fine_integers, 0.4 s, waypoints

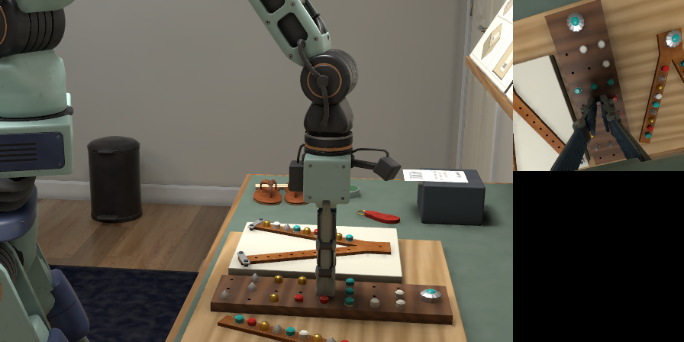R 435 -332 48, 0 -1 -100, -33 -95 1, 11. Base. Camera 119 -1340 498, 20 94 -27, 98 -21 0
43491,-33199,4844,30902,-5166,75,1068,0,0,0

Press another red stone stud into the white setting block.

43513,-33103,6244,30897,-5168,89,4,-5,6,0
